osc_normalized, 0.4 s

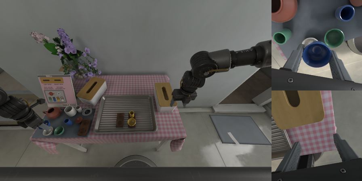R 451 -257 162, 0 0 -100, 4 -100 0, 68. L 344 528 107, 0 0 -100, -54 -84 0, 52. Base. Head 0 50. Camera 127 0 677, 64 0 -77, 0 -100 0

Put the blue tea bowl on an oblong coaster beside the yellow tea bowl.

[0.000, 0.000, 0.000, 0.000, 0.000, 0.000, -0.24, 0.068, -0.581, -0.049, 0.001, 0.001, 0.204, 0.24, 0.000, 0.000, 0.000, 0.000, 0.000]
